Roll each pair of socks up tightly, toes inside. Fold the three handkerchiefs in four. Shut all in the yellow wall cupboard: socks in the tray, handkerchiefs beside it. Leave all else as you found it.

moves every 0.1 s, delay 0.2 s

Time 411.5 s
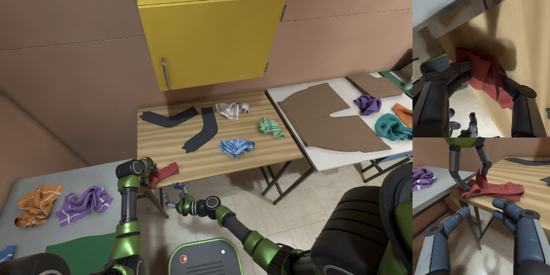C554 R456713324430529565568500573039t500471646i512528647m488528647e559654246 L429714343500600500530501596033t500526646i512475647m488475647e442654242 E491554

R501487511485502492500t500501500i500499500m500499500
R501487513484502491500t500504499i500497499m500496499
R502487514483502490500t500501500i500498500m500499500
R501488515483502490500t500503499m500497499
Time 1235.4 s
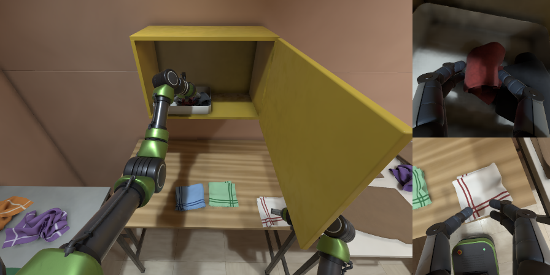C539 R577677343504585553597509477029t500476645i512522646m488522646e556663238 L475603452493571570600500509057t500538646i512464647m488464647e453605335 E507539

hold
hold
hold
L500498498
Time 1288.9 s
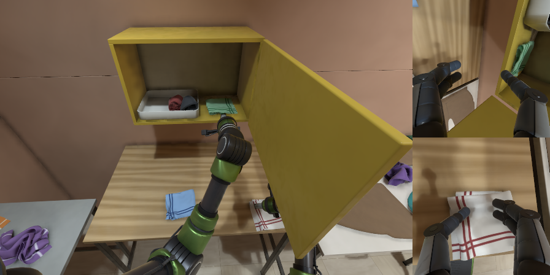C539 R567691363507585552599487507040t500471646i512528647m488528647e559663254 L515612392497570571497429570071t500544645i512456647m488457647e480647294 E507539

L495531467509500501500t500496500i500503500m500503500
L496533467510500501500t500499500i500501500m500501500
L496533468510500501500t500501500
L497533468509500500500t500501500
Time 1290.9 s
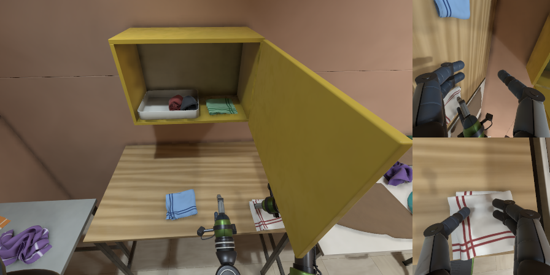C539 R567689359507585552599487507040t500471646i512528647m488528647e559662251 L510664340496540592498408540060t500539646i512462647m488462647e437664242 E507539

R499502500 L499528471503500500500
R499503500 L500526472
R500503500 L500525472502500500500
R500503500 L500525472502500500500t500499500i500501500m500501500
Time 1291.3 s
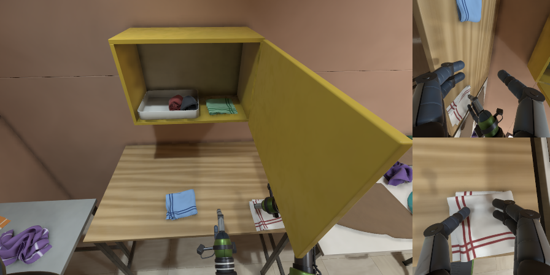C539 R567690359507585552599487507040t500471646i512528647m488528647e559662251 L510673330496536593498407536059t500539646i512463647m488463647e432663242 E507539

R500502500 L500524472
R499503501 L501523473502500500500
R499503501 L501522474
R499503501 L501521474501500500500t500499500i500501500m500501500
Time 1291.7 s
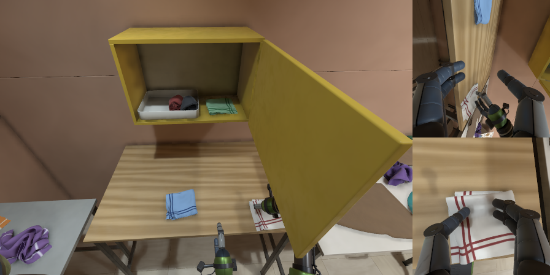C539 R567691359507585552599487507040t500471646i512528647m488528647e559662251 L511682321496534594498406534058t500538646i512463647m488463647e430663243 E507539

R500502500 L501520475501500500500
R500502500 L501520475502500500500
R500502500 L501519476
R500502500 L501517478
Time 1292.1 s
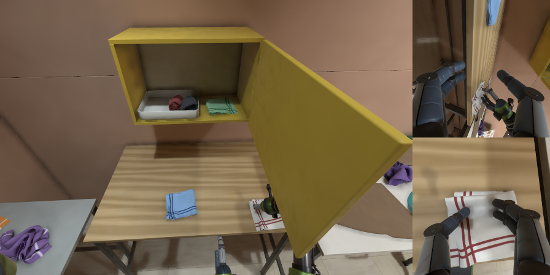C539 R567692360507585552599487507040t500471646i512528647m488528647e559662251 L511689313497532595498405532057t500537646i512464647m488464647e431663245 E507539

L500512484
L500506491
L499502496500499500500
R499499499 L500500499
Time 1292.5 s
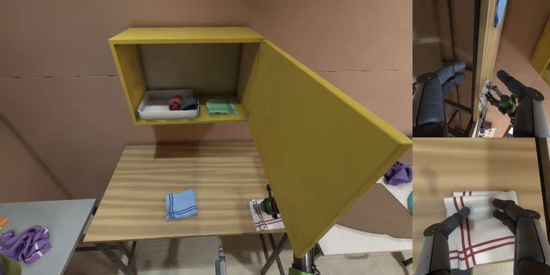C539 R567693360507585552599487507040t500471646i512528647m488528647e559662251 L511694307497531595499405531056t500537646i512464647m488464647e433663246 E507539

hold
hold
hold
hold
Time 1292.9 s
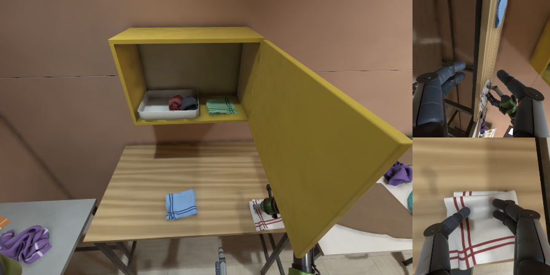C539 R567693360507585552599487507040t500471646i512528647m488528647e559662251 L511694306496531595498405531056t500537646i512464647m488464647e433663246 E507539

hold
L500500500
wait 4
R500500499
R500501499
R500502499
R499502499
R499502499
R499503499
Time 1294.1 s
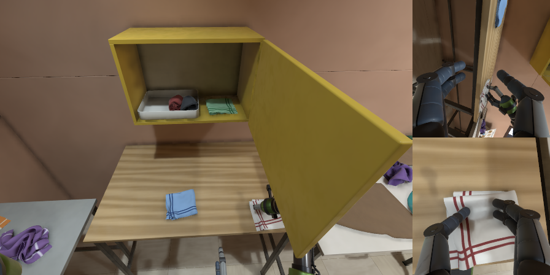C539 R567694360507585552599487507040t500471646i512528647m488528647e559662251 L511695306496531595498405531056t500537646i512464647m488464647e433663246 E507539

R496503499
R492503499
R488503499t500499500
R485502499500501500500
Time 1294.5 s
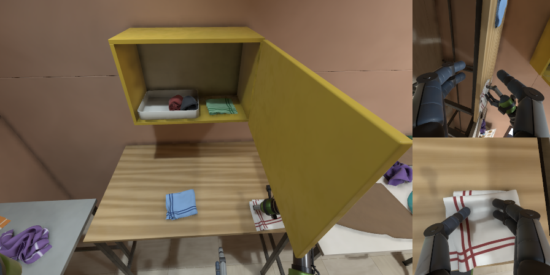C539 R566695360507585552599487507039t500472646i512528647m488528647e559662250 L511694306496531595498405531056t500537646i512464647m488464647e433663246 E507539

R484501498t500497500
R482501498t500496501
R481501498t500495501
R480502497t500495501
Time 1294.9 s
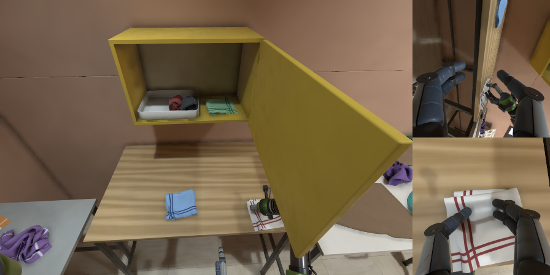C539 R562695360507585552599488506037t500474645i512528647m488528647e558662250 L511695307496531595498405531056t500537646i512464647m488464647e433663247 E507539

R479502497t500495501
R479502497t500495501
R478501497t500494501
R478502497
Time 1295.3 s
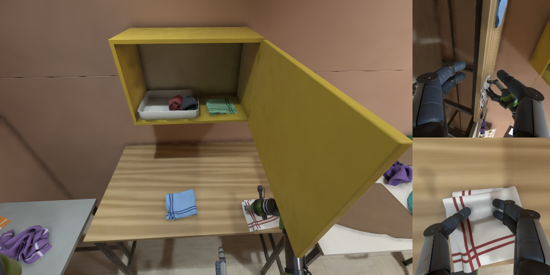C539 R556695360507585552599488506038t500473645i512528647m488528647e556663248 L511695307496531595498405531056t500537646i512464647m488464647e434663246 E507539

R477502496
R477502496
R476502496499500500500
R476501496498500500500
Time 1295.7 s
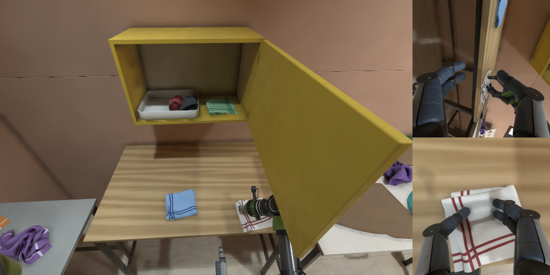C539 R550695359507585552599488506040t500471645i512528647m488528647e555663247 L511695307496531595498405531056t500537646i512464647m488464647e434663247 E507539

R476501496497501500500t500496502
R476501496496501500500
R477501497495501500500
R477502497493501501500t500496501
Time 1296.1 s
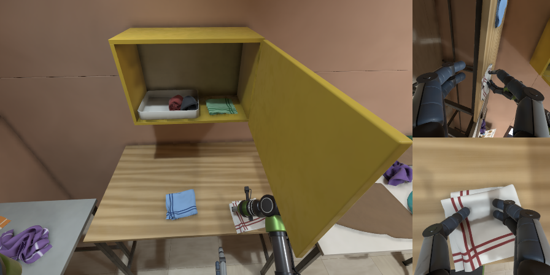C539 R542695358507586551599488506041t500471645i512528647m488528647e554663247 L511695307496531595498405531056t500537646i512464647m488464647e434663247 E507539

R478502496492501501500
R478501496492501501500
R479501495492500500500t500497500
R480501496492500500500
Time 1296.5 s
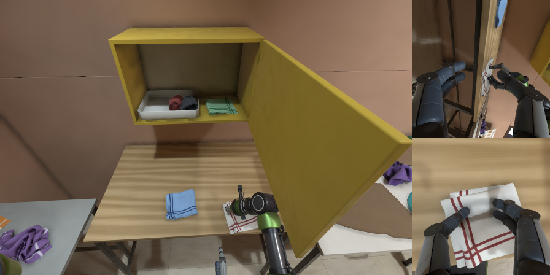C539 R535695357507589545599489505041t500470646i512528647m488528647e553662249 L511695307496531595498405531056t500537646i512464647m488464647e434663247 E507539

R480501495491501501500
R482500496492501501500
R487500496
R493500497497500500500t500498500
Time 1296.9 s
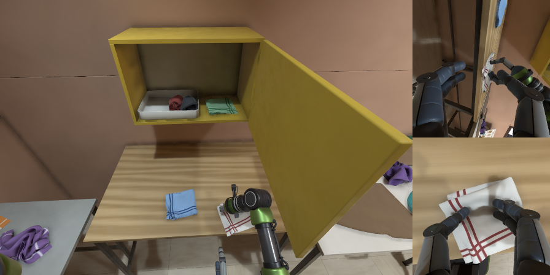C539 R528695356507593537599491505041t500470646i512528647m488528647e552662253 L511695307496531595498405531056t500537646i512464647m488464647e434663246 E507539

R497500498
Rt500499500
hold
Rt500500501
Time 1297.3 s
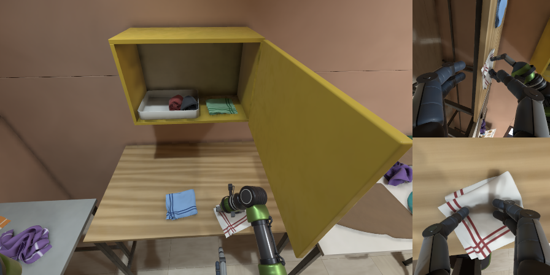C539 R525695355506594533600492505042t500469646i512528647m488528647e551661255 L512694306496531595498405531056t500537646i512464647m488464647e434663246 E507539

R499501499t500501500
R497501499499501500500
R495501499499502500500
R494501499499503500500
R494501499499504500500
R494501499499504500500
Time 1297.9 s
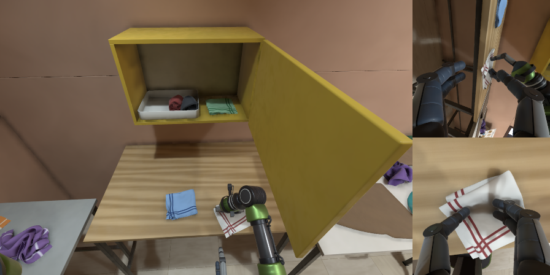C539 R524695355506595532600492504040t500471645i512528647m488528647e551661255 L512694307496531595498405531056t500537646i512464647m488464647e434663246 E507539

R494501498499505500500
R493501498499505500500
R492501498498505500500t500498501
R492502498498505500500
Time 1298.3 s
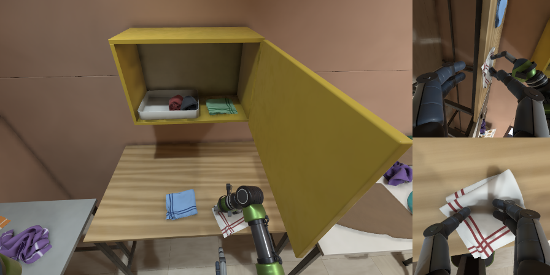C539 R522695355507595530600492500039t500472645i512528647m488528647e550661256 L511695307496531595498405531056t500537646i512464647m488464647e434663246 E507539

R492502497497506500500t500497501
R493501497497506500500
R493501496496507501500t500496501
R493502496496507501500t500495501
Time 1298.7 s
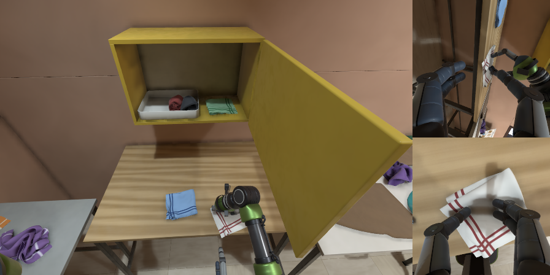C539 R520695354509596528600492494038t500473645i512528647m488528647e549661256 L511695307496531595498405531056t500537646i512464647m488464647e434663246 E507539

R493502496496507501500
R493501496497507501500t500495501
R493501495497507501500
R494501495497507501500
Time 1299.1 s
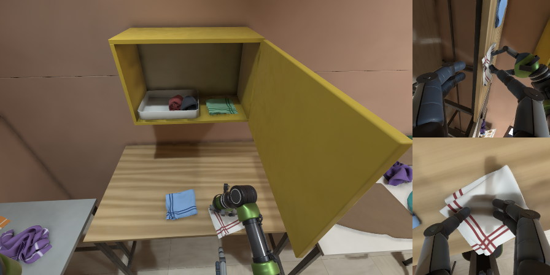C539 R518695353509597523599493487039t500472645i512528647m488528647e548661257 L512695307496531595498405531056t500537646i512464647m488464647e434663246 E507539

R494501495497507501500t500496501
R495501494497507501500
R495501494497507500500
R496501493498506500500
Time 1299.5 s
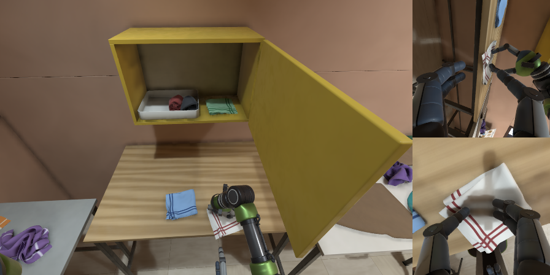C539 R516695352510598519598494479040t500471646i512528647m488528647e548660257 L512695307496531595498405531056t500537646i512464647m488464647e434663246 E507539

R496501493498506500500
R496501493499506500500
R497501494499505500500t500498500
R497501493t500499500
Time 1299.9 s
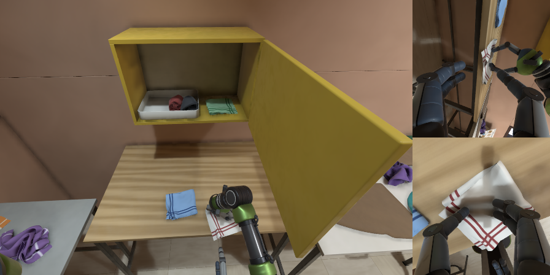C539 R515695350510598516596495472042t500470646i512528647m488528647e548661256 L512695307496531595498405531056t500537646i512464647m488464647e434663246 E507539

R498501493
R498501493
R499501494t500501500
R499501494
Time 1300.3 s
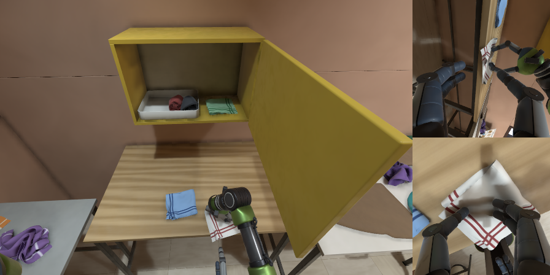C539 R514695348510598515595495468042t500469646i512528647m488528647e548661255 L512694307496531595498405531056t500537646i512464647m488464647e434663246 E507539

R499501495
R499501495t500501500
hold
R500501497
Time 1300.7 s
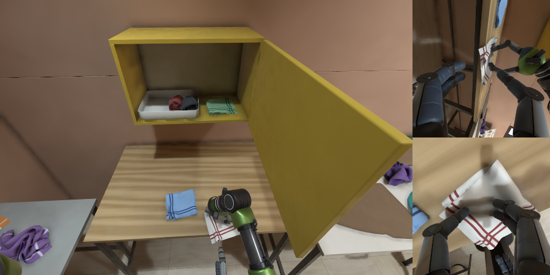C539 R513695347510598515595495468041t500470646i512528647m488528647e548661253 L512694307496531595498405531056t500537646i512464647m488464647e434663246 E507539

hold
Rt500501500
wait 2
R500495499
R501491498500498500500
R501490499501496500500
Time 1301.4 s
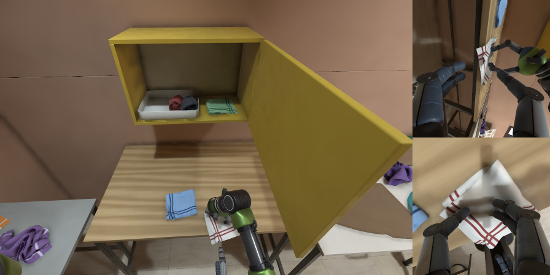C539 R513695346510598515595495468040t500471645i512528647m488528647e548661253 L512694307496531595498405531056t500537646i512464647m488464647e434663246 E507539

R500493500501493500500
R500496500501491500500
R500498501500490500500
R500499502500489500500
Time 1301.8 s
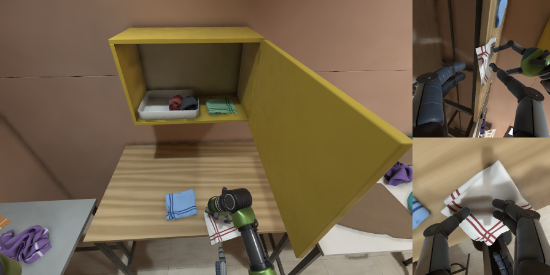C539 R513693346510598516596495472040t500471645i512528647m488528647e548661253 L512694306496531595498405531056t500537646i512464647m488464647e434663246 E507539

R500499502501488500500
R500499502501488500500
R500499502501488500500
R500499503501488500500
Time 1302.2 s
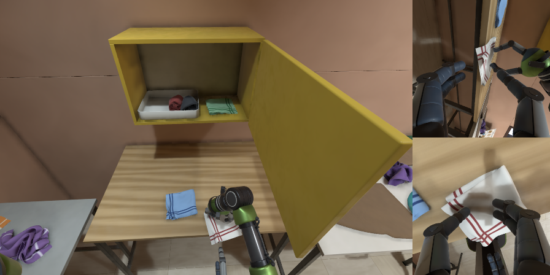C539 R513692347508598517599495484040t500471645i512528647m488528647e548661255 L512694306496531595498405531056t500537646i512464647m488464647e434663246 E507539

R500499503500488500500
R500499502500488500500
R500499502500488500500
R500499501501489500500
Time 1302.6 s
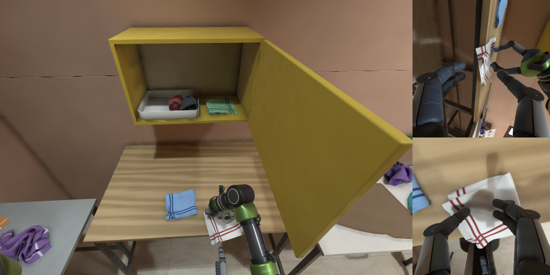C539 R513692348506598519600495497040t500471645i512528647m488528647e548660257 L512694306496531595498405531056t500537646i512464647m488464647e434663246 E507539

R500500501501489500500
R500501500501489500500
R500502500500490500500
R500504499500491500500
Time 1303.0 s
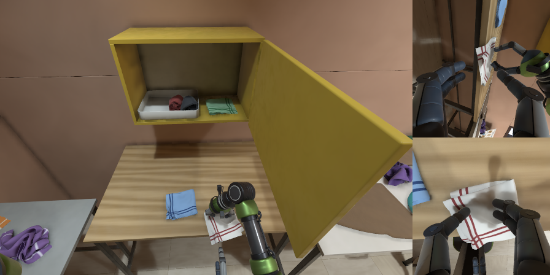C539 R513692349503598520599495511040t500471645i512528647m488528647e548660259 L512694306496531595498405531056t500537646i512464647m488464647e434663246 E507539

R500506499500492500500
R500505499500494500500
hold
hold
